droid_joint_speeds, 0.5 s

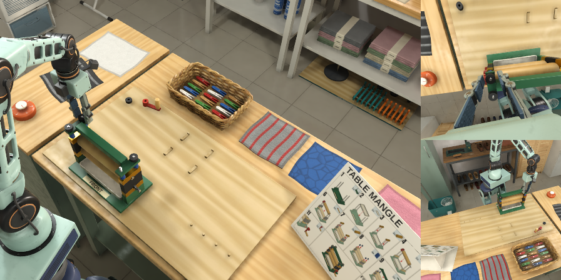R joints 17 10 29 116 -6 56 26, 419 63 229, 0 -1 -100, -19 -98 1, 38. Torso joints 415. Base. Camera -270 -619 1253, 58 20 -79, 37 -93 3

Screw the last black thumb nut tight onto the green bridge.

[0.01, -0.03, 0.00, -0.04, 0.02, 0.06, -0.02, 0.72, 0.000, 0.000, 0.000, 0.000]
